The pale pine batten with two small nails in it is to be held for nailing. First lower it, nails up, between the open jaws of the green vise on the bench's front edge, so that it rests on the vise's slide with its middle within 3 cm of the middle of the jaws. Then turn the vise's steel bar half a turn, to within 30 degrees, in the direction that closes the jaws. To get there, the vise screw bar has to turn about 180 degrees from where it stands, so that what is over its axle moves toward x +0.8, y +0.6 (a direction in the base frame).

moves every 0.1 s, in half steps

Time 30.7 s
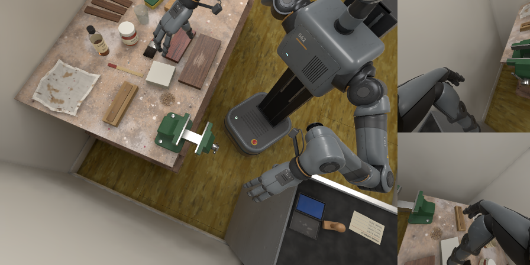C573 R488660377500600500417500445096t517487622i529606624m506607625r482607621e533646469 L560678264500600500584500554096t517513622i529394623m506393625r482393621e656680265

hold
Rm500498500
Rm500481499r501490501
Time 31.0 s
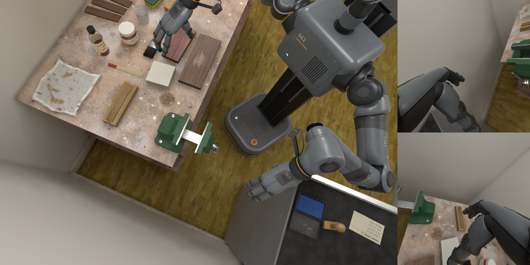C573 R488660377500600500417500445096t517487622i529606624m506606625r482607621e533646469 L560678264500600500584500554096t517513622i529394623m506393625r482393621e656680265

Rm500456486r504458495
Ri500499500m500444464r505437468
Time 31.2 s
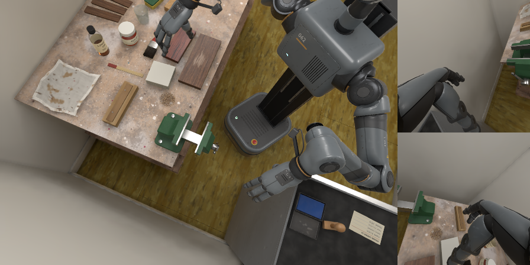C573 R488660377500600500417500445092t517487622i529606624m506586623r483592622e533646469 L560678264500600500584500554096t517513622i529394623m506393625r482393621e656680265

Rm500457457r504447448
Rm500480468r501475453
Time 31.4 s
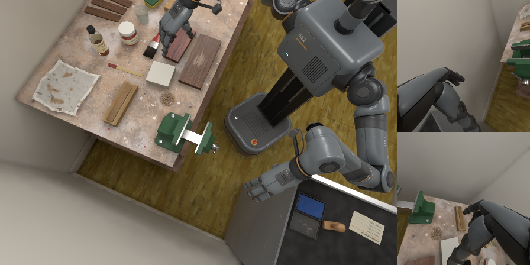C573 R488660377500600500417500445072t517487622i529605624m506546587r487541582e533646469 L560678264500600500584500554096t517513622i529394623m506393625r482393621e656680265

hold
Rm500498493r500500492
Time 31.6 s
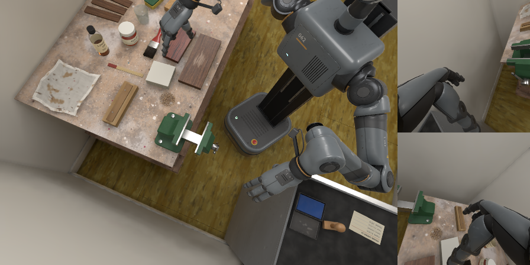C573 R488660377500600500417500445071t517487622i529605624m506544579r487540569e533646469 L560678264500600500584500554096t517513622i529394623m506393625r482393621e656680265

Ri500499501m500500495r500500497
R494506500500502500500t500505501i499493501
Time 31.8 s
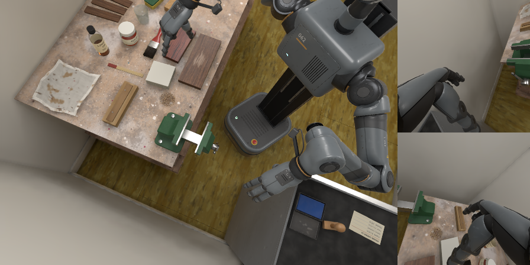C573 R488660377500600500417500445071t517487622i529605624m506544576r487540567e533646469 L560678264500600500584500554096t517513622i529394623m506393625r482393621e656680265

R483514499497506500500
R466530498497514500500
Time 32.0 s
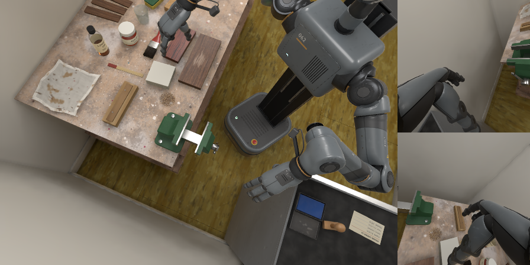C573 R486661377500600499415500447064t517491623i528599625m506544575r487540567e533646469 L560678264500600500584500554096t517513622i529394623m506393625r482393621e656680265

R448546496494522500500t500505501i500498500
R434558495493526498500t500503501i500500501
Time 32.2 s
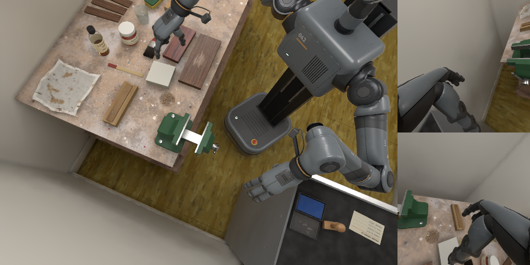C573 R479668377501600497410499456061t517493623i528597625m506544575r487540567e532648468 L560678264500600500584500554096t517513622i529394623m506393625r482393621e656680265

R425564494492528500500
R422568494493530501500
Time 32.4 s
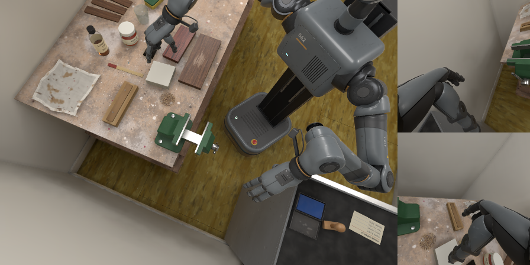C573 R471675376501600494406499466060t517495624i528598625m506544575r487540567e530651466 L560678264500600500584500554096t517513622i529394623m506393625r482393621e656680265

R422568497493532501500
R424568496492532500500
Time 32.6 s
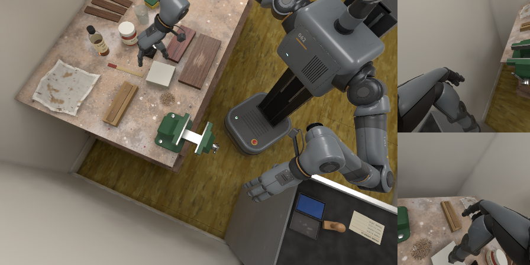C573 R462682376500600491403498477060t517495624i528598626m506544575r487540567e528654463 L560678264500600500584500554096t517513622i529394623m506393625r482393621e656680265

R422568494490530501500
R422568494491530502500
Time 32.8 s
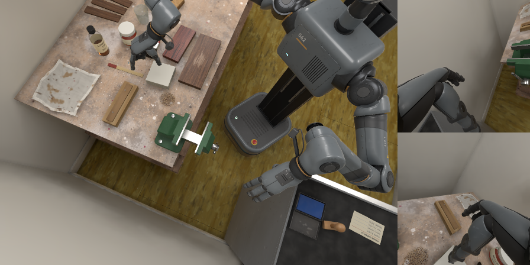C573 R454690375499599488401498488060t517495624i528598626m506544575r487540567e525657460 L560678264500600500584500554096t517513622i529394623m506393625r482393621e656680265

R422568494493532501500
R422568494493532501500
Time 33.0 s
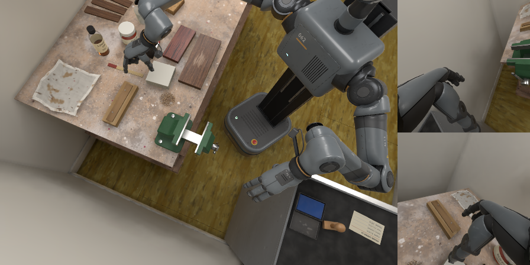C573 R445697374498599486400498500060t517495624i528598626m506544575r487540567e523661455 L560678264500600500584500554096t517513622i529394623m506393625r482393621e656680265

R422566494491532502500
R428570495491532502500
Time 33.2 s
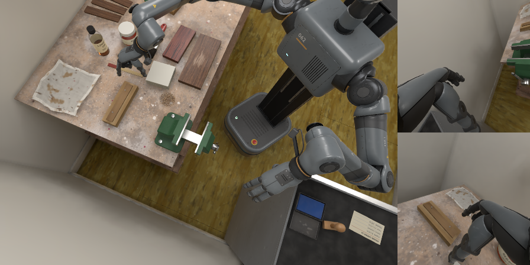C573 R437705374496598483401498512060t517495624i528598626m506544575r487540567e521664450 L560678264500600500584500554096t517513622i529394623m506393625r482393621e656680265

R434576495492532500500
R448578496492530500500
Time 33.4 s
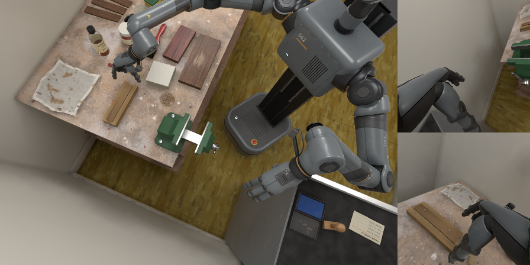C573 R432711373495598481402499521060t517495624i528598626m506544575r487540567e519667443 L560678264500600500584500554096t517513622i529394623m506393625r482393621e656680265

R466576498493528501500
R482564500494522503500
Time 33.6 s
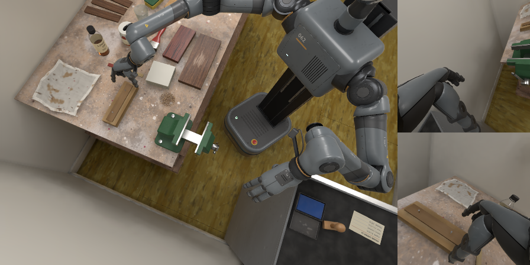C573 R428720373493598479405500531060t517495624i528598626m506544575r487540567e519670438 L560678264500600500584500554096t517513622i529394623m506393625r482393621e656680265

R492546500497516503500
R499526499499510501500
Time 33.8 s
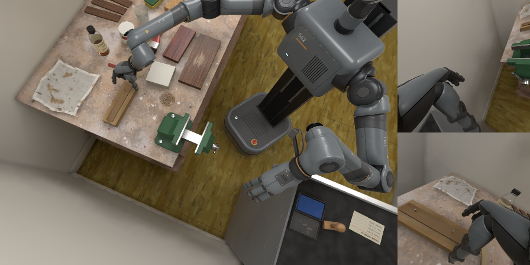C573 R426726373491597478407500538060t517495624i528598626m506544575r487540567e519672436 L560678264500600500584500554096t517513622i529394623m506393625r482393621e656680265

hold
hold
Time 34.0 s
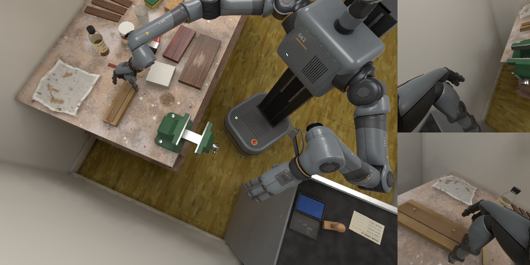C573 R426726373491597478408500539060t517495624i528598626m506544575r487540567e519673435 L560678264500600500584500554096t517513622i529394623m506393625r482393621e656680265

hold
hold
R501508501
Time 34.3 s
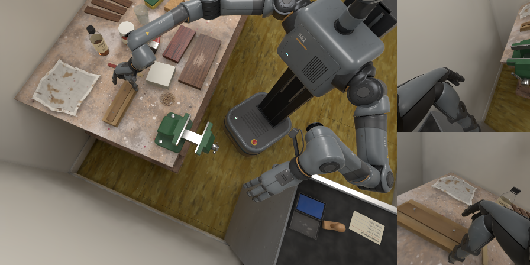C573 R426726373491597478408500539060t517495624i528598626m506544575r487540567e519673436 L560678264500600500584500554096t517513622i529394623m506393625r482393621e656680265

R501520499
R503532497
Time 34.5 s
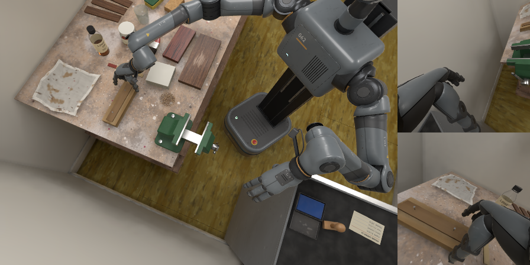C573 R427729372491597478408500539060t517495624i528598626m506544575r487540567e519673435 L560678264500600500584500554096t517513622i529394623m506393625r482393621e656680265

R501540499
R501538501
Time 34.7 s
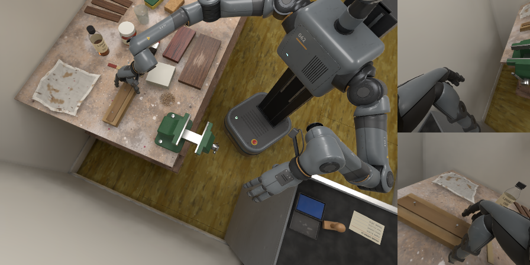C573 R427734372491597478408500539060t517495624i528598626m506544575r487540567e519675435 L560678264500600500584500554096t517513622i529394623m506393625r482393621e656680265

R501532501
R500524500
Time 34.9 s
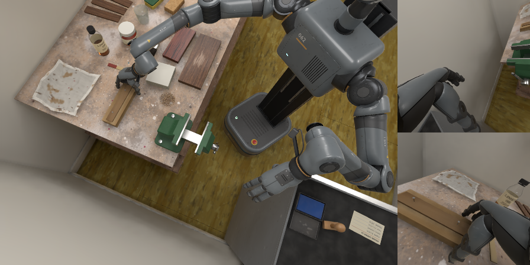C573 R427737373491597478408500539060t517495624i528598626m506544575r487540567e519676434 L560678264500600500584500554096t517513622i529394623m506393625r482393621e656680265

R500516500
R500508500
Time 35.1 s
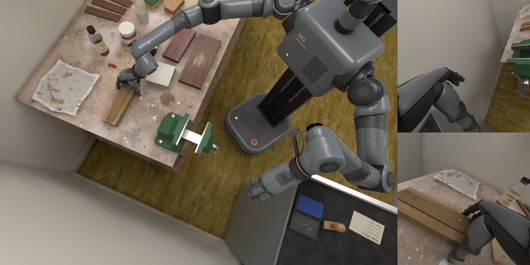C573 R427738372491597478408500539060t517495624i528598626m506544575r487540567e520677434 L560678264500600500584500554096t517513622i529394623m506393625r482393621e656680265

hold
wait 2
Rt500504500i500497500
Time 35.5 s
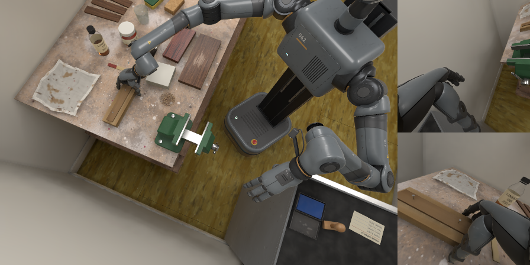C573 R427738372491597478408500539059t517496624i528597626m506544575r487540567e520677434 L560678264500600500584500554096t517513622i529394623m506393625r482393621e656680265

hold
Ri500498499
Rt500503499i500498499
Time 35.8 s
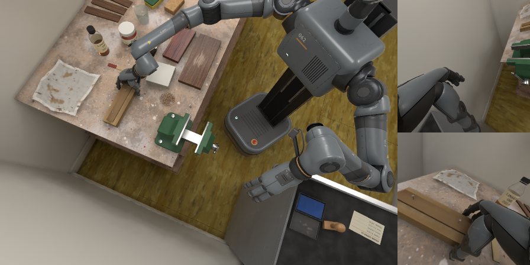C573 R427738372491597478408500539054t517499624i528595625m506544575r487540567e520677434 L560678264500600500584500554096t517513622i529394623m506393625r482393621e656680265

Rt500503500i500497500
Rt500504500i500495500
Rt499505500i499495500
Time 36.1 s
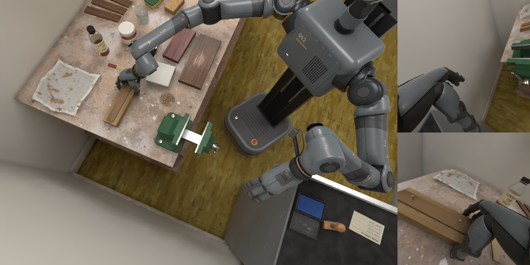C573 R427738372491597478408500539050t517501624i528592625m506544575r487540567e520677434 L560678264500600500584500554096t517513622i529394623m506393625r482393621e656680265

hold
Rt500504500i500501500
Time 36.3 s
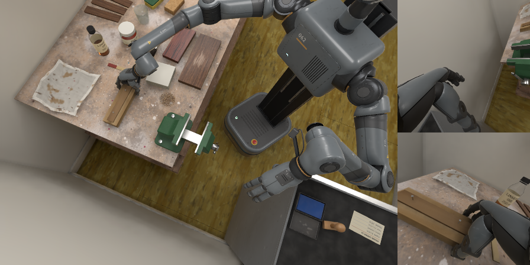C573 R427738372491597478408500539046t517505624i527590625m506544574r487540567e520677434 L560678264500600500584500554096t517513622i529394623m506393625r482393621e656680265

Rt500504500i500501500
Rt500507500i499492500
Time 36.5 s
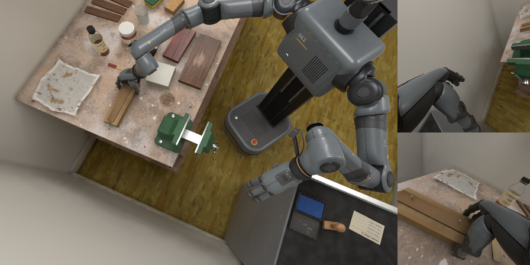C573 R427738372491597478408500539044t517506624i527590625m506544575r487540567e520677434 L560678264500600500584500554096t517513622i529394623m506393625r482393621e656680265

Rt501523498i498475498m500500498r500500497
Rt503539493i497460492m500500497
Rt504544491i497458490m500500497r500500497
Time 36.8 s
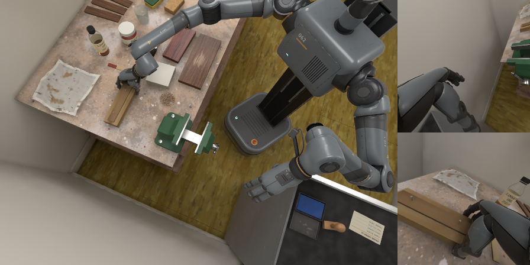C573 R427738373491597478408500539042t516507623i527587625m506544573r487540565e520677434 L560678264500600500584500554096t517513622i529394623m506393625r482393621e656680265

R500494500t504545490i496457489m500500497r500500497
R500484500m500500497r500500497
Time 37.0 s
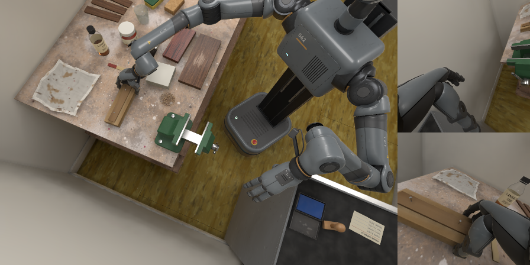C573 R427738373491597478408500539041t514508624i527587625m506544571r487540563e520677434 L560678264500600500584500554096t517513622i529394623m506393625r482393621e656680265

R497470500499498501500t507544489m500500497r500500497
R496456501t509543489i496456488m500500497r500500497
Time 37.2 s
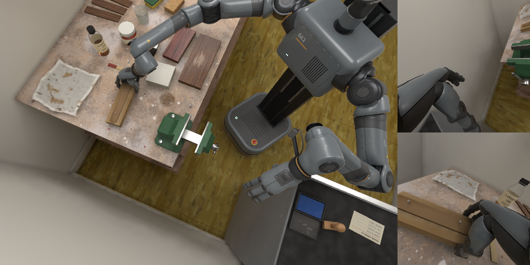C573 R426736373491597478408500539040t511509623i527587625m506544569r487540561e519676434 L560678264500600500584500554096t517513622i529394623m506393625r482393621e656680265

R500440500
R504422499499500501500t511544489m500500497r500501497
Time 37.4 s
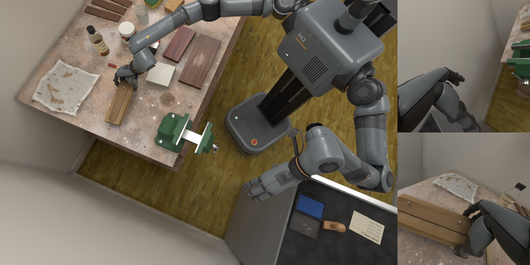C573 R426730373491597478408500538041t511508623i527586625m506545568r487541559e519674435 L560678264500600500584500554096t517513622i529394623m506393625r482393621e656680265

R520416493e501476526
R546418480496500501500
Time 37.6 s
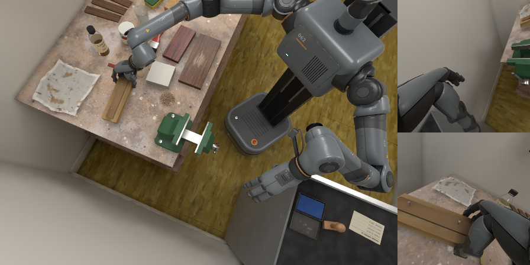C573 R428721372490597478408499539041t513508623i527586625m506545566r487541558e519671438 L560678264500600500584500554096t517513622i529394623m506393625r482393621e656680265

R568432471496500501500t510544489m500500497r500501499
R581444465
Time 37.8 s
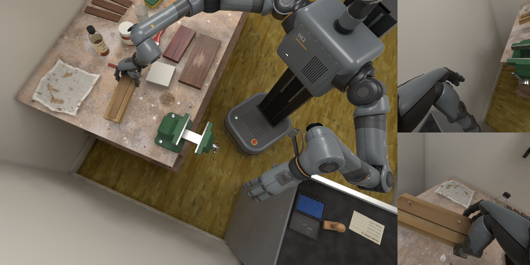C573 R435714369490597477408499539041t513508623i527586625m506545566r487542557e519668441 L560678264500600500584500554096t517513622i529394623m506393625r482393621e656680265

R590452462497500500500
R590456462497500500500
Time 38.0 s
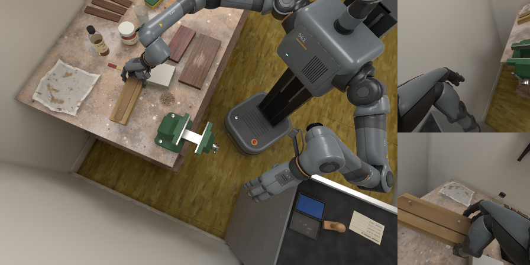C573 R442710366489597476408499539042t514508624i527586625m506545564r487542557e520666444 L560678264500600500584500554096t517513622i529394623m506393625r482393621e656680265

R591458461497500500500
R593462460496500501500
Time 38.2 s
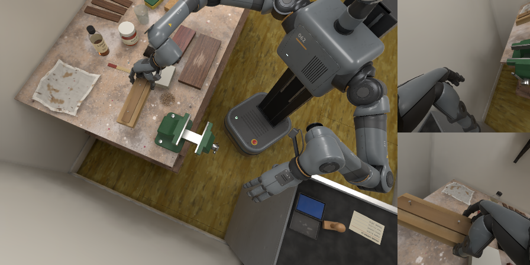C573 R454704361489596475408499539042t514508624i527586625m506545564r487542557e520665445 L560678264500600500584500554096t517513622i529394623m506393625r482393621e656680265

R594468458
R594474458497498500500t510544489r500501499
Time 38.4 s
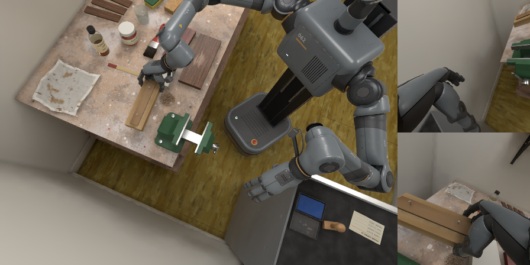C573 R464700357488596474408499539042t514508624i527586625m506545564r487542557e520664445 L560678264500600500584500554096t517513622i529394623m506393625r482393621e656680265

R597482459497498500500e497508484
R599490457497500500500e494508476
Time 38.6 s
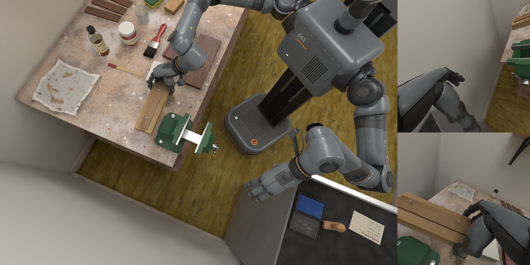C573 R474698352488596474408499538042t515508624i527586625m506545564r486543556e519664443 L560678264500600500584500554096t517513622i529394623m506393625r482393621e656680265

R597498456497500500500e493508471
R597500456497500500500
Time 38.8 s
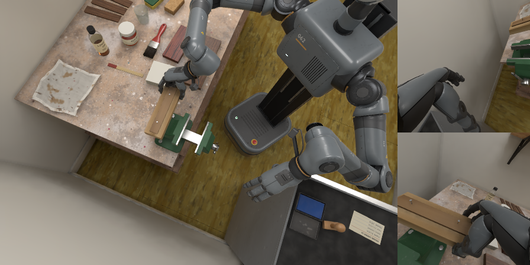C573 R485698348488596473408499538042t516508624i527586625m506545564r486543556e518665439 L560678264500600500584500554096t517513622i529394623m506393625r482393621e656680265

R596502457497500500500e494496457
R596506460496500501500e494476457
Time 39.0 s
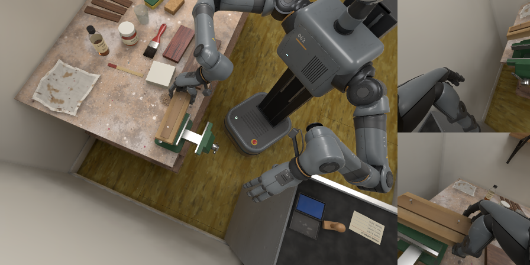C573 R493698344488595473408499539042t516508624i527586625m506545564r486543556e518665435 L560678264500600500584500554096t517513622i529394623m506393625r482393621e656680265

R586510464e492462459
R572512470e498462459 Le500498500
